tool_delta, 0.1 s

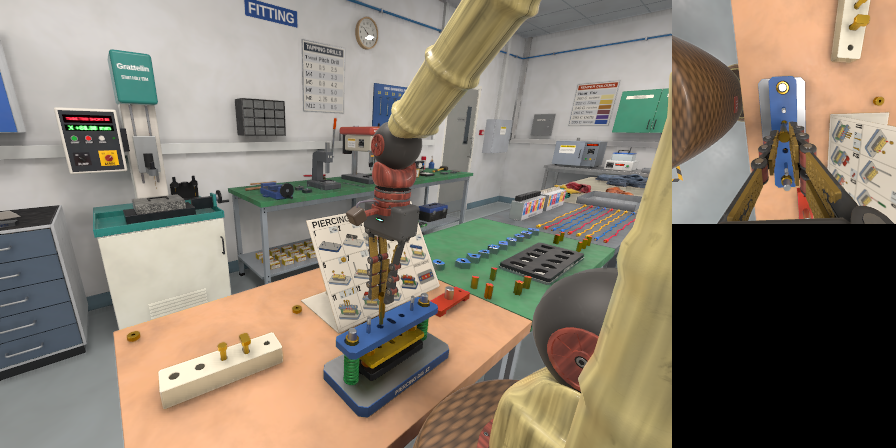R 97 299 527, -2 100 1, -61 -2 79, 16. Base. Camera 496, 0 29 96, 100 -1 0

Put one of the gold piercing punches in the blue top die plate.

R499501506500500500484 B500500500
